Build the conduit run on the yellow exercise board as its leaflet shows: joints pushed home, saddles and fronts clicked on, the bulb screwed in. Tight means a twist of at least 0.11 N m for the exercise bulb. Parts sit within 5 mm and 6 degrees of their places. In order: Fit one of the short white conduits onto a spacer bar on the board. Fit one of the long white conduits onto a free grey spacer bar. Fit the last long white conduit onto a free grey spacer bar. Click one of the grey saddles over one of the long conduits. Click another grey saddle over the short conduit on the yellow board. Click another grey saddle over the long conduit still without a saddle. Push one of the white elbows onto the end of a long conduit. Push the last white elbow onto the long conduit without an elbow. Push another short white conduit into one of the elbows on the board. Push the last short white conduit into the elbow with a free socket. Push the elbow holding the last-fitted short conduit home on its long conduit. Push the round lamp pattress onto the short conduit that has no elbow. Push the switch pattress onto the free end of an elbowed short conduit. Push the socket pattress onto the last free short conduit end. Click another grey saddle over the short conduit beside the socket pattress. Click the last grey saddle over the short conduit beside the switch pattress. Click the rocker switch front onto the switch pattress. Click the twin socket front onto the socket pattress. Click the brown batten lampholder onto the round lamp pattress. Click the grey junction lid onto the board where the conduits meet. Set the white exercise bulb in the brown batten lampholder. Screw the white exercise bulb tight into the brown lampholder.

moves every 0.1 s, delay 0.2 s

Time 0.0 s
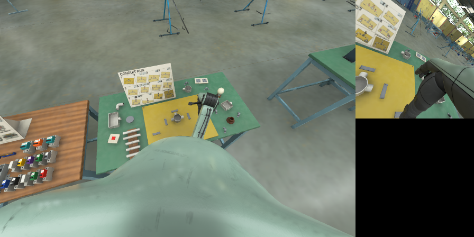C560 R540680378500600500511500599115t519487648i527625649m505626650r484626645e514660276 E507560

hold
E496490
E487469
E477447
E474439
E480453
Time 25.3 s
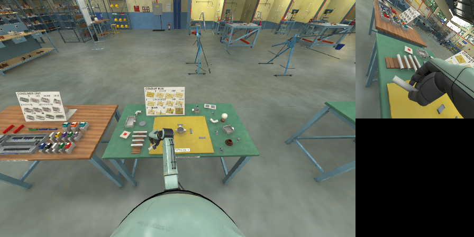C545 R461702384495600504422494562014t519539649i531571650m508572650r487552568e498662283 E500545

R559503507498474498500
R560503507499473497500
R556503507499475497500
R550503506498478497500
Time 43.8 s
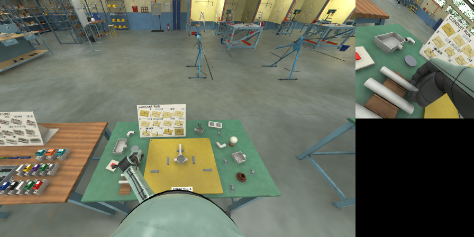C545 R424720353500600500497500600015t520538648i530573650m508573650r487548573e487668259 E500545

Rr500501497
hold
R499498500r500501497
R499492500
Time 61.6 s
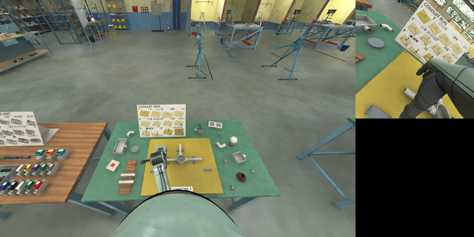C545 R468710357502600500496500600082t520487647i520625648m508552590r487548579e500670247 E500545

R509488499500502500500t500511501i500486502
R522486497500504500500t500511500i500490500
R538488495500506500500t499511500i500493500
R549492494499506500500t500511500i500493500
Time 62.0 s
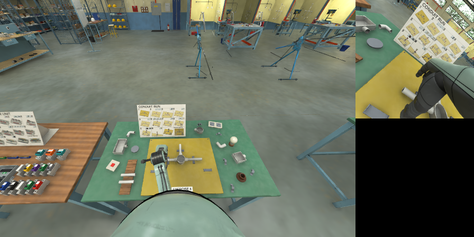C545 R471707356502600500498500600067t520497649i520613650m508552590r487548579e501670246 E500545

R553496494500506500500t500511500i500491500
R554499494500506499500t500511500i500489500
R555500494500506499500t500511500i500489500
R555500494500507499500t500510500i500489500
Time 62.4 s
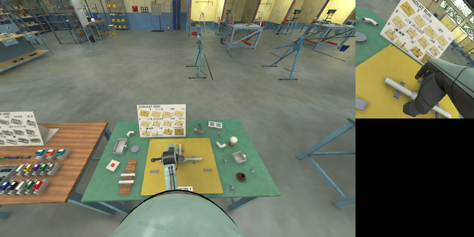C545 R493704354501600500507500600049t520510649i520603650m508552590r487548579e501670241 E500545

R555500493500507499500t500510500i500489500
R555500493500506499500t500509500i500494500
R555500493500506499500t500502500i500495500
R555501494499506499500t500502500i500496500
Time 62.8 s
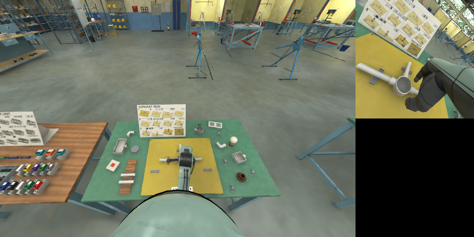C545 R517703351501600500516500599029t520522649i520590650m508552590r487548579e500670240 E500545

R555501494499506499500t500499500i500498500
R555500494500506499500t500505499i500494499m500501498r500500499
R555500494500507499500t500501500i500499500m500501500r500500501
R555499494500507499500t500501500i500498500
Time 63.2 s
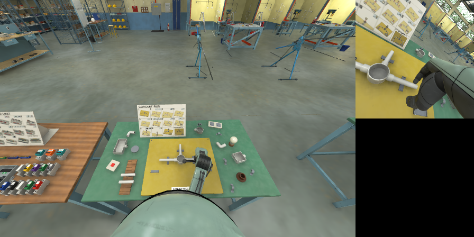C545 R542704348500600499525501597025t520525649i520586650m508552590r487548579e502670245 E500545

R555500493500506499500t500504499i500495499m500500499r500500499
R555500494500506499500t500501500i499500500m499500500r500501500
R554500494499506499500i500501500
R555500494499506499500m500500501r500500501
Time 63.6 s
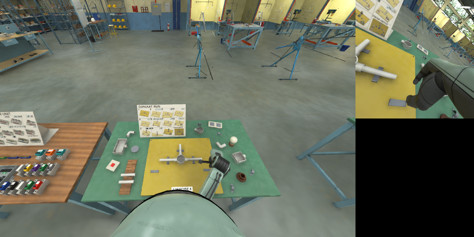C545 R566704346500600500534500594020t520528648i520582649m508553589r487548579e509669252 E500545

R555499494500506499500
R555499494500506499500
R554500493500507499500
R554500493500507499500
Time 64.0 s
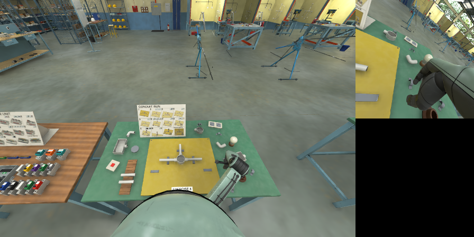C545 R590704343500600499542501591022t519527649i520584650m508553589r487548580e521667260 E500545

R555499494500506499500
R555500494500506499500
R554502494500506499500
R551507494500507499500
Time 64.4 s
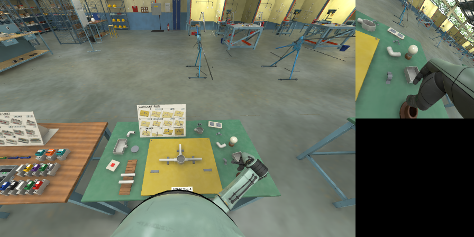C545 R615704340500600499551501586022t519527649i520584650m508553589r487548580e535661265 E500545

R546514495500507499500
R532518497500506499500
R514519499
R502515500
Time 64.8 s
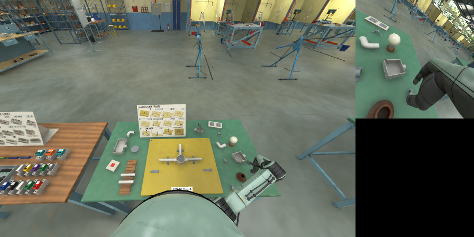C545 R636708337499600499559501581022t519527649i520584650m508553589r487548580e548655269 E500545

hold
R499501501
hold
hold
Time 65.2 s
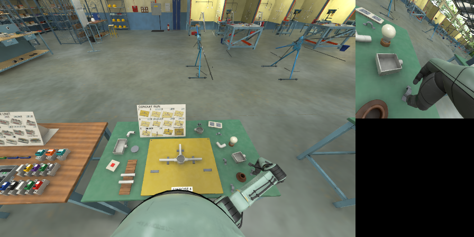C545 R638713337500600499560501580022t519527649i520584650m508553589r487548580e549654269 E500545

hold
hold
R499499501
hold
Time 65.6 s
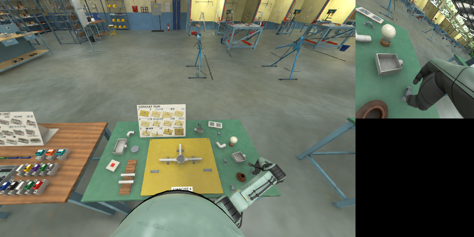C545 R638713337500600499560501580022t519527649i520584650m508553589r487548580e548655269 E500545

hold
R500502500
R500509500501501500500
R501516499
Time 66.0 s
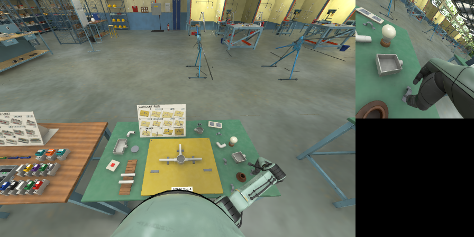C545 R638713338500600499560501580022t519527649i520584650m508553589r487548580e548654269 E500545

R501517499
R500514500
R500508500
hold
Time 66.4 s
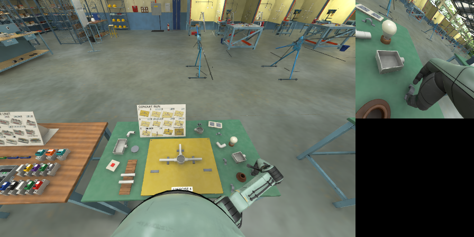C545 R638720338500600500561500579022t519527649i520584650m508553589r487548580e549654269 E500545

hold
hold
Rt500502500i500499500
Rt500505500i500496500
hold
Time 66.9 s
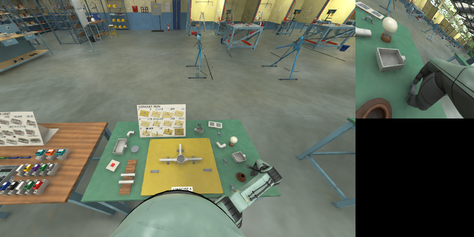C545 R638721338500600500561500579021t519528649i520584650m508553589r487548580e549654269 E500545

Rt500504500i500496500
Rt500504500i500495500
hold
Rt500504500i501495500
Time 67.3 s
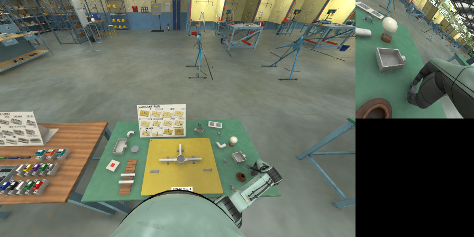C545 R638721338500600500561500579014t520533649i520579650m508553589r487548580e549654269 E500545

Rt500501500i500499500
Rt500503499i501496499m500500499r500500499
Rt500507498i501492498m500500496r500500497
Rt501511497i502489497r500500496
Rm500500496
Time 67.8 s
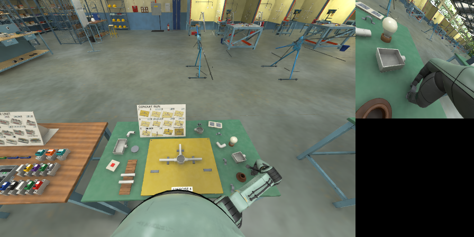C545 R638721338500600500561500579010t520535648i521576650m508553588r487548579e549654269 E500545

Rt501511497i501489497m500500496r500500496
Rm500500496
Rm500500496r500500497
Rm500500496r500501497
